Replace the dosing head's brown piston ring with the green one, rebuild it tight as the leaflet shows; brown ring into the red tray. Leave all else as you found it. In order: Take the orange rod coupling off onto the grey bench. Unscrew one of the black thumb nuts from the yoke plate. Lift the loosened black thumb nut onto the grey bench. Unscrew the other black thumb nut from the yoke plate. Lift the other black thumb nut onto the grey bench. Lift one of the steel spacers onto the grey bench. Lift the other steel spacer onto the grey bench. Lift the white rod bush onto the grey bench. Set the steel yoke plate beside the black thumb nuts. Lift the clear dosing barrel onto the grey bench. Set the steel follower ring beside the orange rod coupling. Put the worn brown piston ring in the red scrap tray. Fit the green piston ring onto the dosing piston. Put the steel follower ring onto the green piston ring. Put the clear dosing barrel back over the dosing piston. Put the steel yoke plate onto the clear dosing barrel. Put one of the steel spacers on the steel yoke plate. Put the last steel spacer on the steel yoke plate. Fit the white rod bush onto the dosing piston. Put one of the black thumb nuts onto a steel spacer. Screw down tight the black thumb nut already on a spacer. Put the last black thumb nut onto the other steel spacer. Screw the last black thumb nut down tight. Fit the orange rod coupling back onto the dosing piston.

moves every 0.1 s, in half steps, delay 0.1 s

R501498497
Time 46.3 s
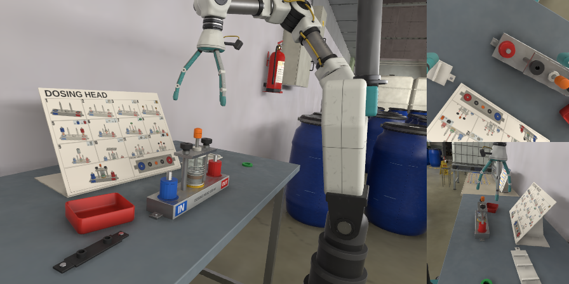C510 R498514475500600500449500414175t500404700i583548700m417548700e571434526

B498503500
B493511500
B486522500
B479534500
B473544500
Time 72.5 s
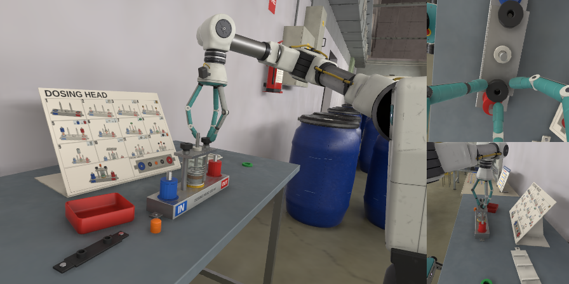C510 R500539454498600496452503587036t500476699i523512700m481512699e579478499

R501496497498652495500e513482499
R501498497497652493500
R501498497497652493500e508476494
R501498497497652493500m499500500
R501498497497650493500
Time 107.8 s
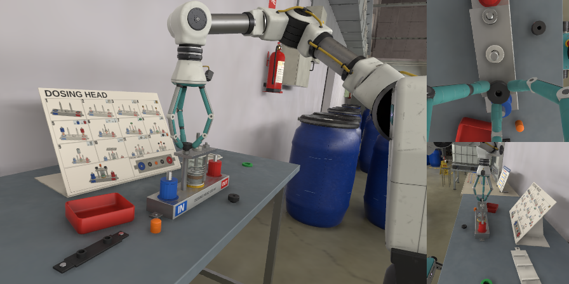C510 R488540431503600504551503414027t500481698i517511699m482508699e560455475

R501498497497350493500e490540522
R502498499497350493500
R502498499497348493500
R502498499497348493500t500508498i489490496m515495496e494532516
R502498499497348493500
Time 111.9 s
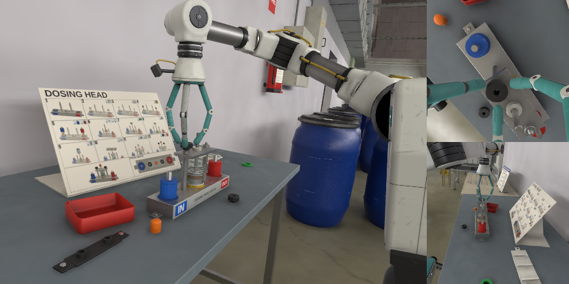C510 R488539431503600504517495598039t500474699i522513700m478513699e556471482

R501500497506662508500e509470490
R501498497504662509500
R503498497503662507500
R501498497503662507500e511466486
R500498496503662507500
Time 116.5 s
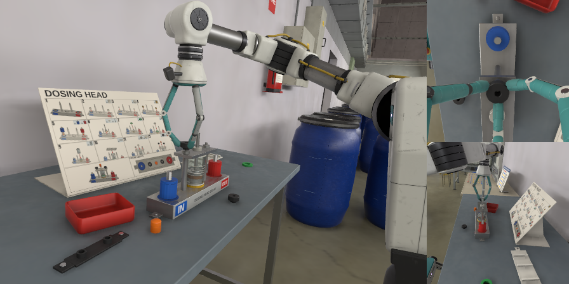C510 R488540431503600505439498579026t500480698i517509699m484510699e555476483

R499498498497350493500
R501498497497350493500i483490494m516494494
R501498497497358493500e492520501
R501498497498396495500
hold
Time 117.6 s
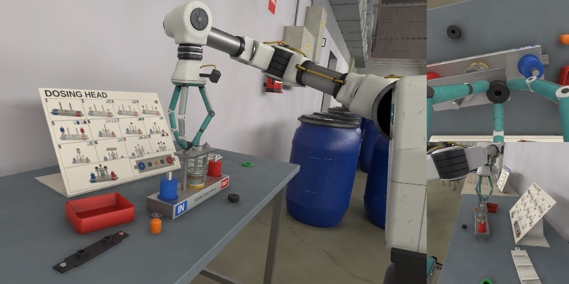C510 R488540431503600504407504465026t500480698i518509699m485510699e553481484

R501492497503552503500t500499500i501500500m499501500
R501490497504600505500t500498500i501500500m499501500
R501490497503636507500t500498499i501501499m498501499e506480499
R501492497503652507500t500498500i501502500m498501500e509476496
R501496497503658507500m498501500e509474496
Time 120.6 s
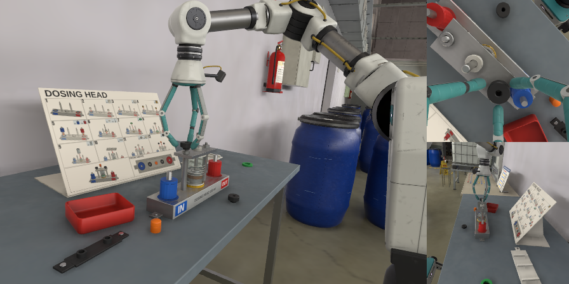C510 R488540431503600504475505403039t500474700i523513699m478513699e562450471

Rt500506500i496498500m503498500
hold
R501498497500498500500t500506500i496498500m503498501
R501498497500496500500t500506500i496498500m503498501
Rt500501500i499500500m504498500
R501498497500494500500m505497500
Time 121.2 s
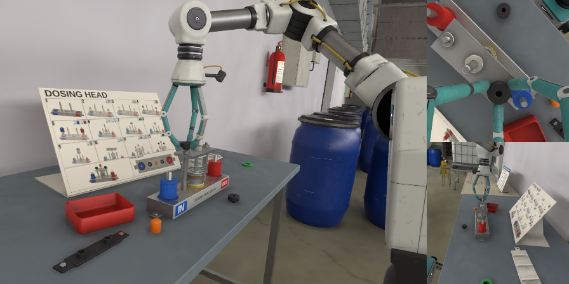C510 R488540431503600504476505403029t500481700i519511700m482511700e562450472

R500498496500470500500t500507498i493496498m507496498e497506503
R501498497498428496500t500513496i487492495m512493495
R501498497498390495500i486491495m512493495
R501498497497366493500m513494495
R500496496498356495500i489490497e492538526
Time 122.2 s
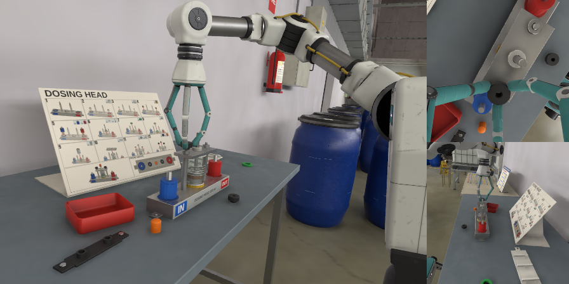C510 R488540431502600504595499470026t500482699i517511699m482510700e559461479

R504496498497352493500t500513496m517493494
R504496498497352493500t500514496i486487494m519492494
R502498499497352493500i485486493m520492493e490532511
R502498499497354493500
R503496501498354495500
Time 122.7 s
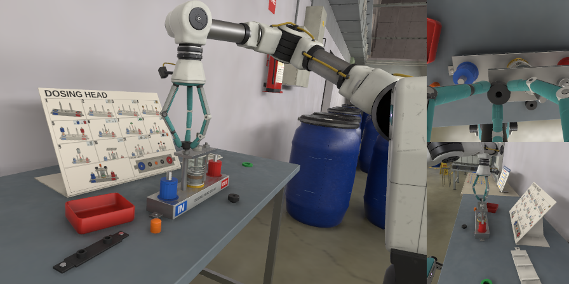C510 R488540431502600504582496557026t500482699i517510699m482510699e558466481

R503496501498352495500
R501496502497352493500e491530508
R500498500499352492500
R500498500499352492500
R500498500498352495500e492526506
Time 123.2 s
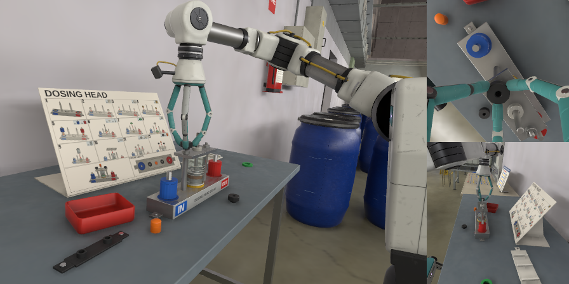C510 R488540431503600504484496599026t500481699i517509699m483510699e556473483

R500498500497352493500
R498496501497352493500i484489494m518492494
R497498499497352493500e495522502
R497498499498352495500
R499496498498354495500
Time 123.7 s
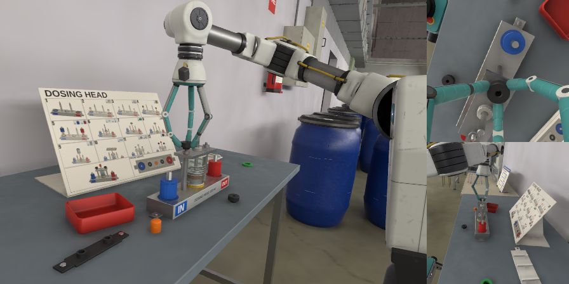C510 R488540431503600504408501538026t500481700i518509699m484510699e554478484

R499498498498354495500
R498498496498378495500
R498498496498420496500m516491494
hold
R498498496502486499500
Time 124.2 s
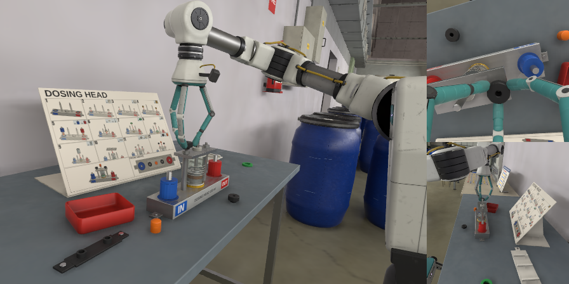C510 R488540431502600504405504468026t500481700i518509699m484510699e553481485

hold
hold
hold
R501496497500502500500t500512497i488492496m512494496
R501494497500512500500t500504499i496497499m504498499
R501492497502550504500t500499500i501500500m499500500e504488500
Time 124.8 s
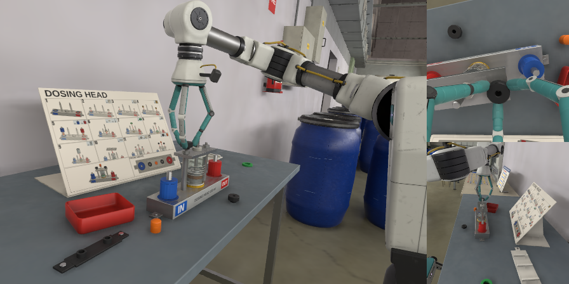C510 R488540431503600505407504465026t500481700i518509699m483510700e553481484

R501492497502594505500t500499500i501501500m499500500e506482499
R501492497505630507500t500498500i501501500m498501500e508474499
R500492496503646507500t500498500i501502500m498501500e509474496
R500496496503650507500t500495500i503503500m496503500
R501498497503652507500
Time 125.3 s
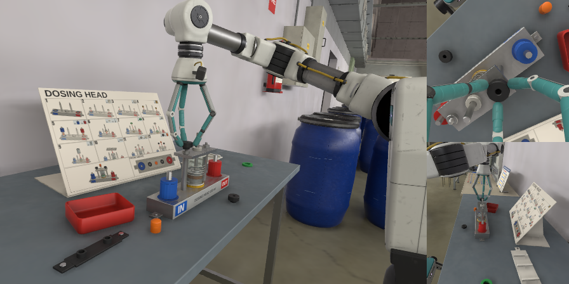C510 R488539431502600505406501533033t500477700i521511700m481511700e554476483

R501500497503652507500i501501500
R501500497503652507500e507482497
R501498497503652507500i499500500
R501496497505652507500m499500500
R501496497505652507500e510470493
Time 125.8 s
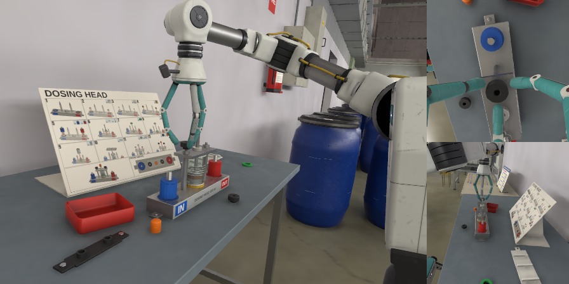C510 R488539431503600505472496596039t500474700i523513700m478513700e555473483

R501496497505652507500
R500496496504652509500
R500500496504652509500
R499500498503652507500e509474492
R501498497503652507500
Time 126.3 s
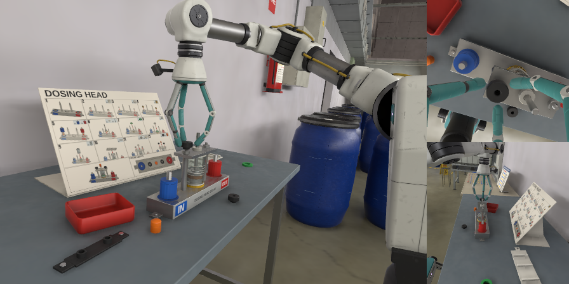C510 R488539431502600505569495572039t500474700i522513700m477513700e557467481

R503496497503652507500
R503498497505652507500e512468488
R501498497505652507500
R501498497505652507500
R500498496503652507500e512464482
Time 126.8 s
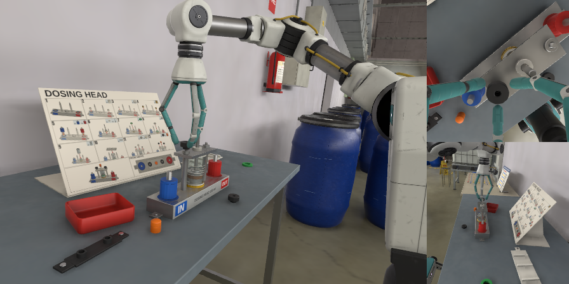C510 R488539431503600505594499466039t500474700i522513700m477513700e559459478

R501498497503652507500
R501500497503652507500
R501504497505646507500
R501506497504606505500
R499502498502562504500
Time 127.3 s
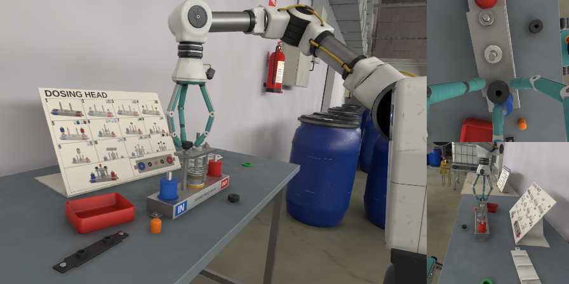C510 R488539431503600505519504402039t500474700i522513700m477513700e561452473

R501500497501524502500
hold
R501498497
hold
Rt500507500i496497500m505497500
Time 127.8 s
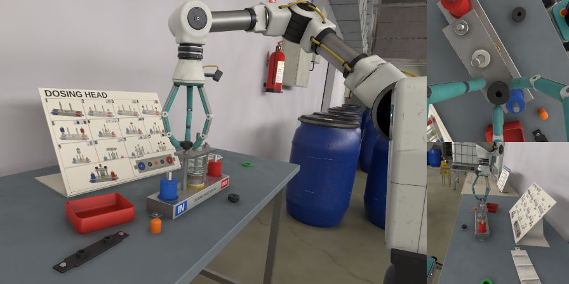C510 R488540431502600505502505400039t500474700i522513700m477513700e562452473

R501498497500498500500
Rt500507500i496498500m505497500
R501498497500496500500t500507500i495498500m505497500
R501498497500496500500t500503499i498499499m503499499
R501498497500494500500t500507497i492495497m509495497
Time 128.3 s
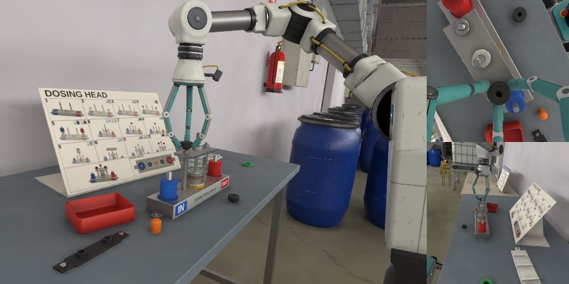C510 R488540431502600505503505400028t500481701i519511700m482510700e562452473

R500498496499472498500t500512495i485491494m516491494
R500498496498432496500t500515495i482489494m519489493
R500496496498396495500i483489494m519490493e493528518
R500496496498372495500
R500496496498364495500
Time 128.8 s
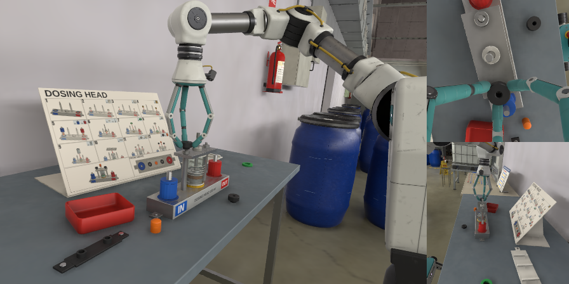C510 R488540431503600504539503408026t500482699i517510699m483510700e561454475

R501496497498360495500
R501496497497360493500e493532518
R503496497497360493500
R503496497497360493500
R504496498497360493500
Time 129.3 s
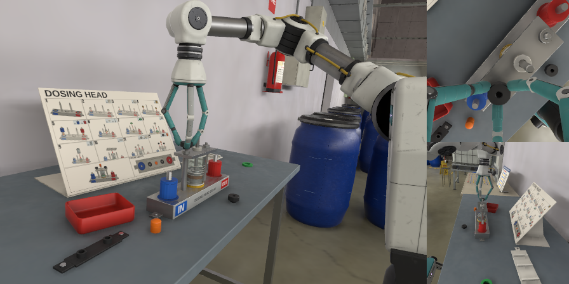C510 R488540431502600504598499479026t500482699i517511699m482509700e559460478

R502496499498360495500
R502496499498360495500i484489494m520491493e493530514
R502496499498360495500
R502496499499360492500
R502498499499360492500
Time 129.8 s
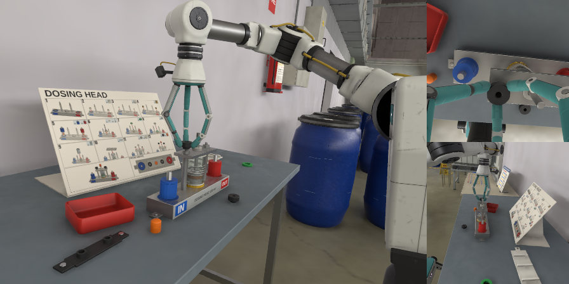C510 R488540431502600504572496569026t500482699i517510699m482509700e558467481

R503496501497360493500
R501496502497360493500i485489494m521492493e495524509
R501496502498362495500
R500496500498362495500
R500496500498360495500
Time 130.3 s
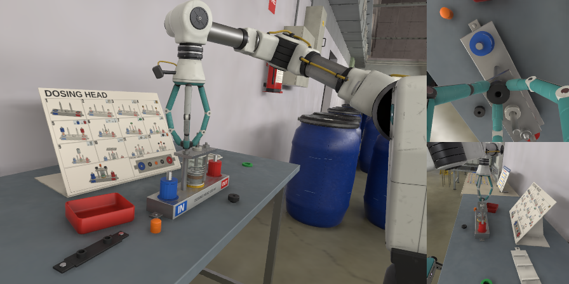C510 R488540431502600504476496597026t500482699i518509699m483510700e556473483

R498498501498360495500
R498496501498360495500e493524505
R497496499499360494500
R497496499499360494500i483491494m518492493
R498494496499360494500e491518500
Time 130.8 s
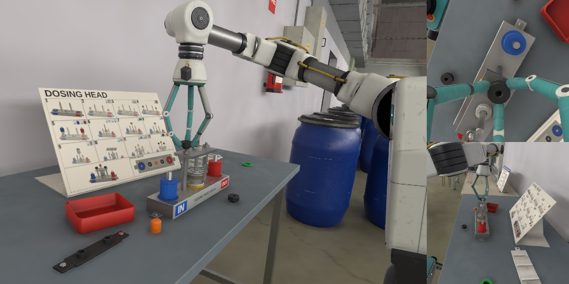C510 R488539431502600504406501535026t500482699i519508699m485511700e554478484

R499492498497360493500t500514496i481493494m516489493
R498492496498384495500
R498496496498424496500
hold
R501498497
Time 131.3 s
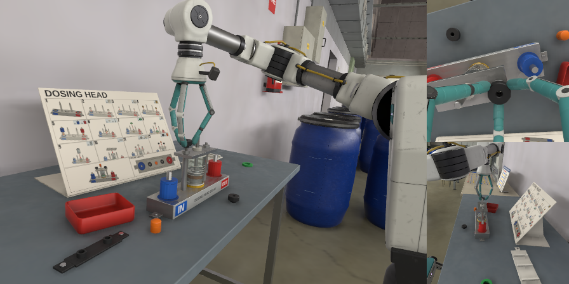C510 R488539431502600504406504467026t500482699i519510699m484511700e553480484

Ri481491493m517488493
hold
R501494497500502500500
R505476496500508500500
R510458493501522502500
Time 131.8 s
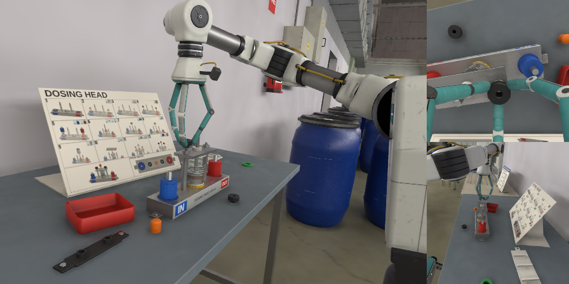C510 R488538431502600504406504465026t500482699i518510699m484510700e553481484

R528460485500560504500
R547478477500600504500
R560502473501630506500e537476519
R567522473500642504500e539476518
R569538472500648504500
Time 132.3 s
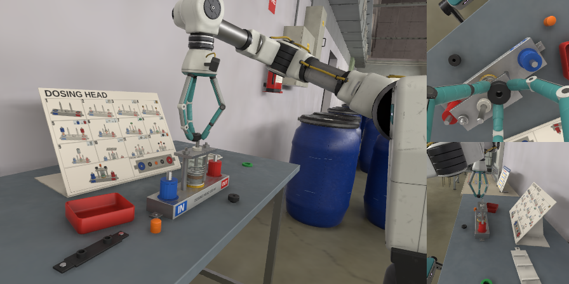C510 R495534428501600504402501518026t500482699i518510699m484510700e556477485

R570554469500650504500
R568570470500650504500
R566586471500646504500e527506521
R557614475499624503500e519520522
R545638482497598503500
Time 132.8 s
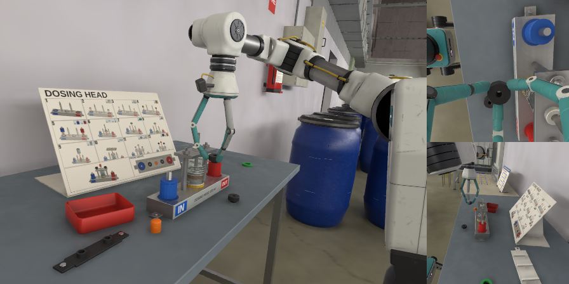C510 R508547423501600503464498593026t500482699i518510699m484510700e563474489

R527646488496560502500
R515632494
R507598495
R503568497499504503500
R501536497
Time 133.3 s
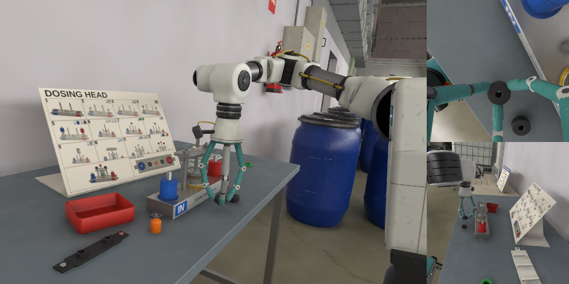C510 R513573421501600501497499600026t500482699i518510699m483510700e562484492

hold
hold
hold
hold
R501498497500498500500t500506498i490496497m509494496
Rt500501500i500500501m500500501
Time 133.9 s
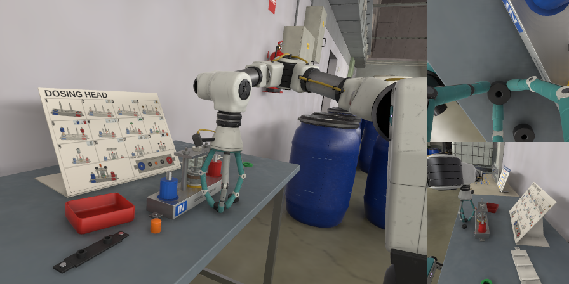C510 R513576421500600500498500600026t500482699i518510699m483510700e562486493

Rt500499500i501500500m499500500
R501496497500500500500t500498500i502500500m499501500
R501484497t500498500i502500499m499501499
R501464497500502500500t500497500i502501500m498501500
R499432498500506500500t500494500i505503500m495503500e518464501
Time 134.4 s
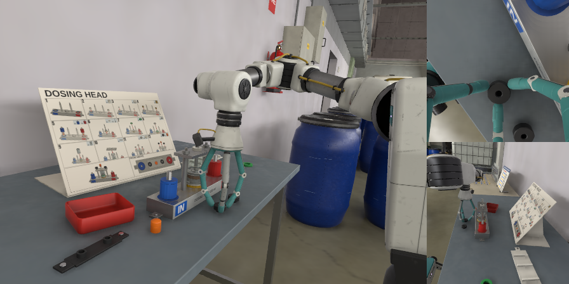C510 R513575421500600500497500600031t500479700i521511699m481511700e562486493

R496402500500516500500i503502500m496502500e521448497
R487378501500548500500i501502500e522436490
R480368504500582500500t500499500e521428484
R473376508500610500500e521430484
R471390508500624500500e516432478
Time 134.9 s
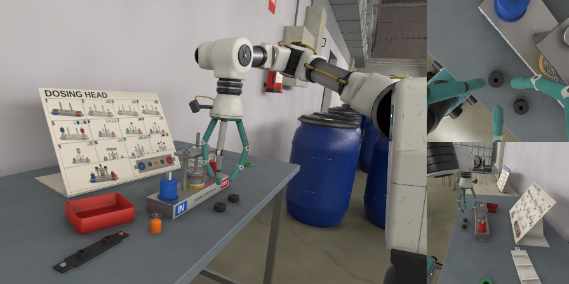C510 R510553422500600500534500594041t500474700i523514700m477514700e566473491

R473408508500622500500e514440478
R475426507500610500500e510450478
R482450504500576500500
hold
R497490499
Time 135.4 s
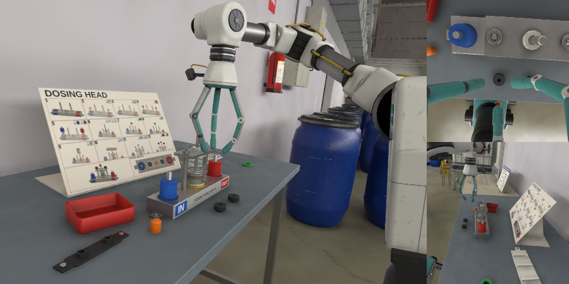C510 R505539424500600500584500555041t500473700i523514700m477514700e568464487

hold
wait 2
Rt500496501i503501501m497502501
Rt500479504i517510504m483510504
Rt500455504i539522504m461522504
Rt500443499i550529499m450529499
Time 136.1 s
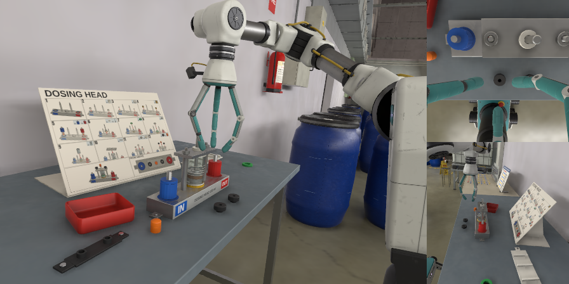C510 R505539424500600500585500552067t500459703i534520703m466520703e568463487

Rt500454495i541524495m459524495
Rt500476496
hold
hold
Ri501500500m499500500
